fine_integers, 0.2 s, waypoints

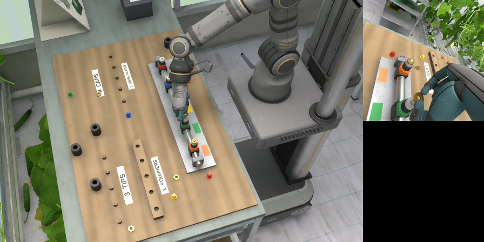R 398 77 111, -13 6 -99, 57 82 -2, 6, tips 14 25 91, 15 50 92, 6 38 53. Base. Camera 626 767 1135, -17 -54 -82, -95 30 0
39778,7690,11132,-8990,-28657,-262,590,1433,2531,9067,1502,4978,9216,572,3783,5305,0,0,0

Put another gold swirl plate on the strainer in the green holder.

39661,7754,10647,-9202,-29099,-129,0,1451,3180,8797,1610,4357,8893,573,3740,5329,-2,22,0
